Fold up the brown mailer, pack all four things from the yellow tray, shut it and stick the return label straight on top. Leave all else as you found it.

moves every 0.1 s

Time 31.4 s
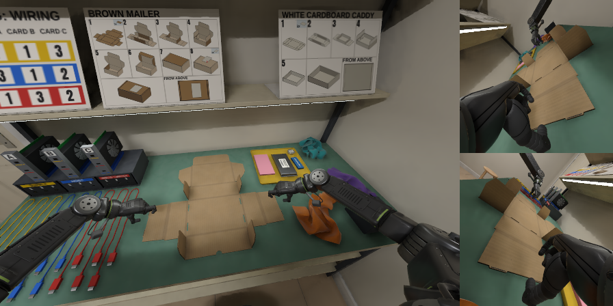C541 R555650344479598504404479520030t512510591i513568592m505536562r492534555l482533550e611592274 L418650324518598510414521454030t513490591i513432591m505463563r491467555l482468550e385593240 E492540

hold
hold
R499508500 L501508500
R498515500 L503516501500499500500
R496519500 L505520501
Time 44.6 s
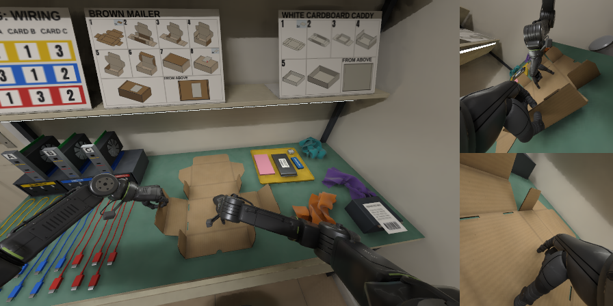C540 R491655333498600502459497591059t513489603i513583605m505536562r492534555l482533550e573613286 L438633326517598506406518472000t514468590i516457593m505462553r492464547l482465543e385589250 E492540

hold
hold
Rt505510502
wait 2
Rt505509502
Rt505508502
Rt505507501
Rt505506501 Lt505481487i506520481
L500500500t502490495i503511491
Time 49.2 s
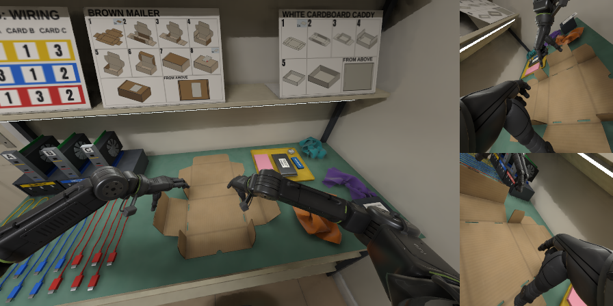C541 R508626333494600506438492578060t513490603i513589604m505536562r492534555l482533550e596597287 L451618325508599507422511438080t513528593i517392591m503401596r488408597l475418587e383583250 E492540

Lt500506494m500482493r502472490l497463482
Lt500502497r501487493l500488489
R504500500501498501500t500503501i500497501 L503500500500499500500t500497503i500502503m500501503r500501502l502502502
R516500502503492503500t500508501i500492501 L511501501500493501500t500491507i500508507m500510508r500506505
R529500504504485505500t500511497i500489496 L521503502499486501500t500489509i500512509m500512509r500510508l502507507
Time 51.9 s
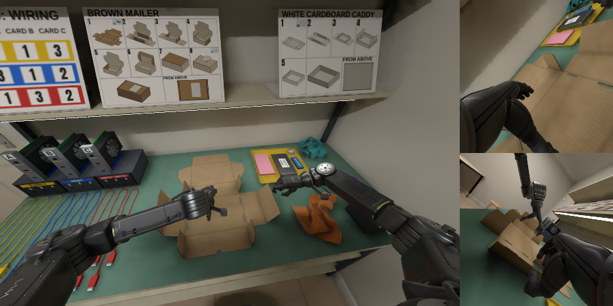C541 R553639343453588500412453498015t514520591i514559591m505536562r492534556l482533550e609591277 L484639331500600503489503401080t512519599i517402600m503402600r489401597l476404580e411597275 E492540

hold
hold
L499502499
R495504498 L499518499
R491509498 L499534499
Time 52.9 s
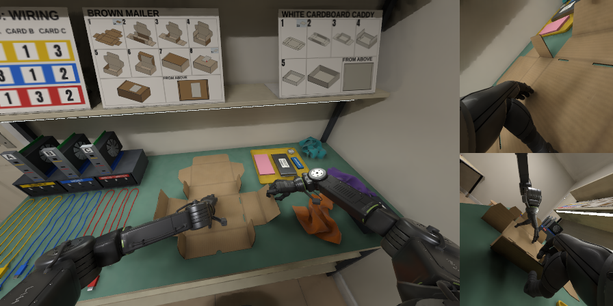C541 R547646342453588499412453499015t514520591i514559591m505536562r492534556l482533550e606595278 L484656331500600503489503401080t512520598i517402600m503402600r489401597l476404580e413603272 E492540

L499509498
hold
R498500500 Lm501500501
Lt502498501
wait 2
Lt503497501
R499499501 Lm501501502
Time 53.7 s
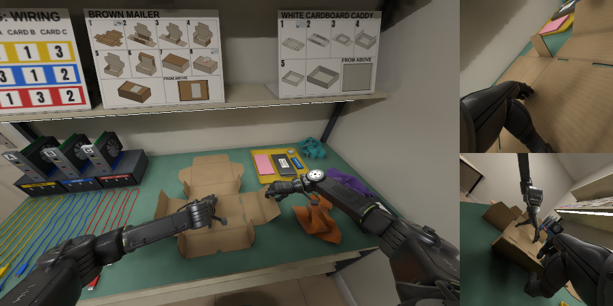C540 R546647342453588499412453499015t514520591i514559591m505536562r492534556l482533550e605596279 L484656332500600503489503401080t511520598i517402600m503401600r489401597l476404580e414603273 E492540

Lm502501502
hold
Lt503497501
Lt503497501
hold
Lt504497501
Rt501505500i501495500 Lt505497501
R500500500 Lm501503502
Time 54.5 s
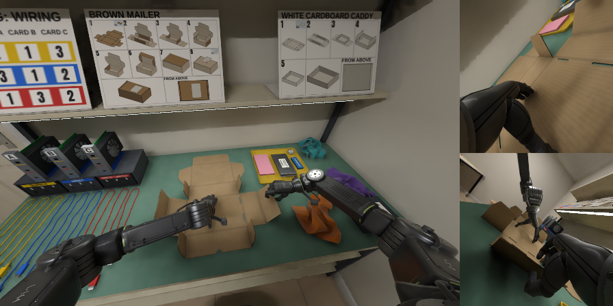C540 R546647343453588499412453499012t514522591i515557591m505536562r492534556l482533550e605596279 L484656332500600503489503401080t512519598i517402600m503401600r489401597l476404580e414603273 E492540

Ri500495500 Lt506498502m501503502
Ri500495500 Lt505497502m501503501
Rt500501500i500495500 Lt505497502
Rt500501500i501495500
Rt500503500i501495500
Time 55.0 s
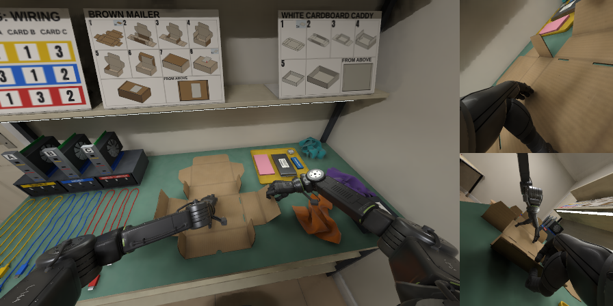C540 R546647343453588499412453499005t515526591i515550592m505536562r492534556l482533550e605596279 L484656332500600503489503401080t513520598i517402600m503402600r489401597l476404580e414603273 E492540

Rt500503500i501495500
Rt500503500i500495500 Lt505495502
Rt500504500i500495500
Rt500504500
Rt500502500 Lt505495502
Rt501508495i502492494m500500499r500500499
Rt502516489i504484487m500500497r500500497l500500498 Lt505494502m501503502
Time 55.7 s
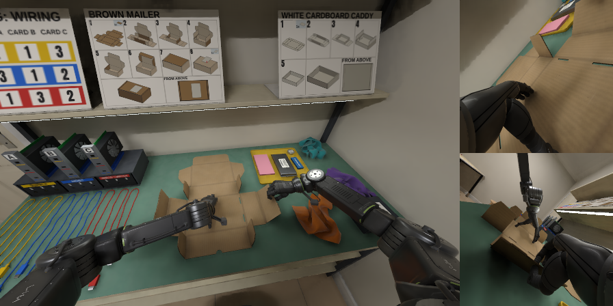C540 R546647343453588499412453499000t515531591i516544592m505536562r492534555l482533550e605596279 L484656332500600503489503401080t513520598i517402600m504401600r489401597l476404580e414603273 E492540

Rt503522484i505479481
Ri505480482m500500497
Rt504522484i506479481m500500497r500500498l501500498 Lt506495503
Ri505479481r500500498
R500498500m500500497r500500498l501500498 Lm500504502
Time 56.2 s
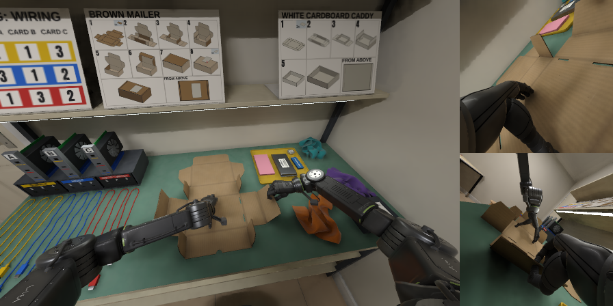C540 R546647343452588499412452499000t515532590i516544592m505536557r492533551l483533546e605596279 L484656332500600503489503401080t513520598i517402600m504402600r489401597l476404580e414603273 E492540

R495490499500500495500 Lt505494502
R489480498500501490500m500500497r500500498l500500498 Lt505493502
R484473497501501485500e514477504
R481471496500501484500e511475508
R478472496500500483500m500501499r500501498l500501499
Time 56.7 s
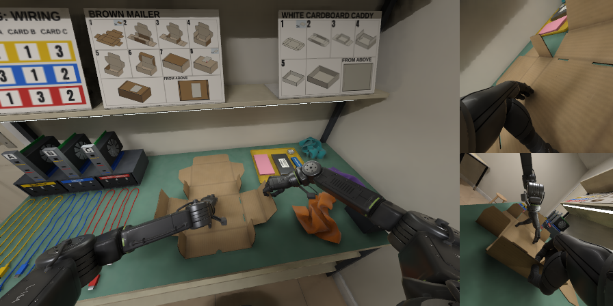C540 R541639342467594499406467499000t515532590i516543592m505536554r492533549l482533544e608590280 L484656332500600503489503401080t513519598i517402600m504401600r489401597l476404580e414603273 E492540

R475473496500500483500
R473475496500500483500 Lt505493503m500505502
R472476495500500483500
R470479495501500485500
R468483495501500486500t504520485i505479479m500501499r499501499l500501499 Lt504493503
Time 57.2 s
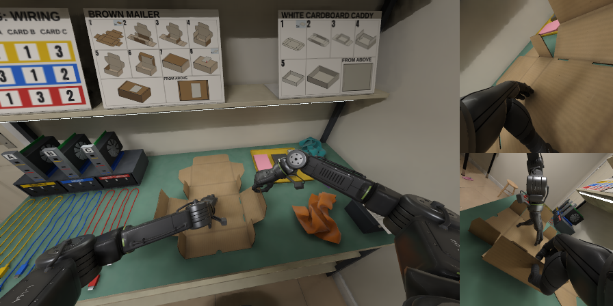C540 R532630340488599499401488499000t514532590i516543592m505537553r492534548l482534544e606583287 L484656332500600503489503401080t513520598i517402600m503401600r489401597l476404580e414603273 E492540

R466487495501500488500
R465490494500500489500 Lt504492503
R465492494500501489500
R467493495500501490500
R482496497500500495500 Lm501505502
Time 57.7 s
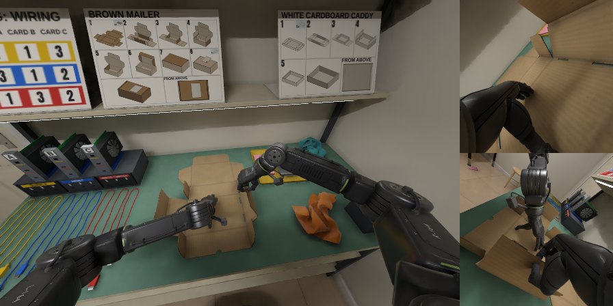C540 R518626338507600500400507499000t514533589i516544592m505538552r491535547l482535543e597582296 L484656332500600503489503401080t512520598i517402600m503401600r489401597l476404580e414603273 E492540

R499499500500500501500
R518503503500500506500t505520487i506478479r500501500 Lt505492503m501506502
R531506504500500509500
R537510505500500512500e526500477 Lm500506501
R538513506500500513500
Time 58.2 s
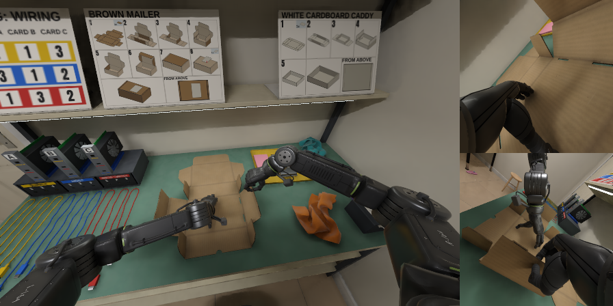C540 R526628339497600500400497499000t514532589i516543593m505538552r491536547l482535543e602582292 L484656332500600503489503401080t513520598i517402600m504401600r489401597l476404580e414603273 E492540

R537517506500500514500
R534518505500500513500 Lt505491503m500507502
R524514504500500510500
Lm500507503
hold
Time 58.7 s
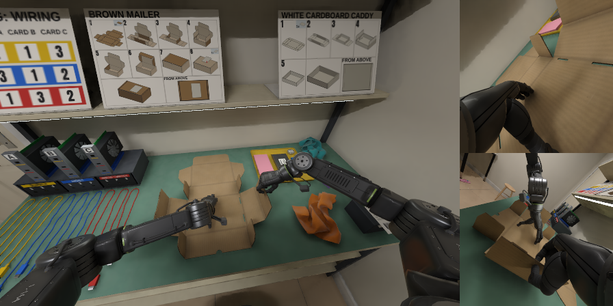C540 R536633341482598500402482499000t514532590i516543592m505538552r491536547l482535543e608584284 L484656332500600502489502401080t513519598i517402600m503401599r489401597l476404580e414603273 E492540

Lm500508503
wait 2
Rt503511494i503487490
R500500500t500500499i500499500 Lm500509503
Rt500499500i500501500 Lt505491504
Rt500498500i500502500
Rt500498500i500503500
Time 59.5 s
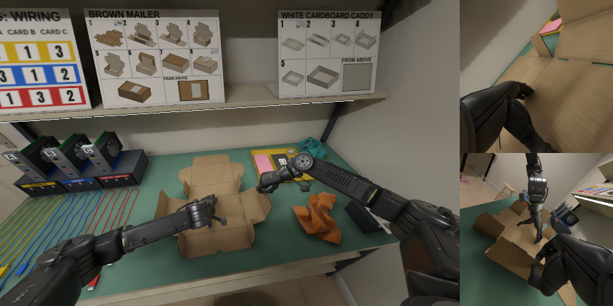C540 R536633341482598500402482499000t514530590i516545593m505538552r491536547l482535543e608584284 L484656332500600503489503401080t513520598i517402600m503401600r489401597l476404580e414603273 E492540

Rt500497500i499503500
Rt500492501i499510500m500499504r500500502l500499503 Lt504490504
Rt500489500i499513499m500499505r500499503
Rt500492500i499511499m500500505r500499506l501498505 Lm501509504
Rt500497500m500500505l500500503 Lt504489504
